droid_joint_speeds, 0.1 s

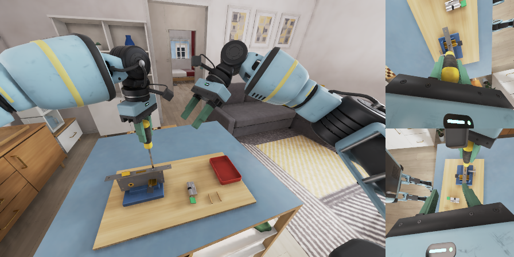R joints 127 38 -76 80 131 -88 128, 526 -124 336, -15 65 -74, 97 23 1, 58. L joints 140 3 -99 58 -66 96 113, 570 12 279, 1 0 -100, -85 52 -1, 29. Torso joints 415. Base. Camera 196 -27 507, 82 -26 -51, -30 -95 0

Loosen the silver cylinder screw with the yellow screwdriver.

[0.00, 0.00, 0.00, -0.01, 0.00, 0.00, -0.01, 0.47, -0.12, 0.00, 0.21, -0.06, -0.17, 0.14, -1.98, 1.00, 0.000, 0.000, 0.000, 0.00]
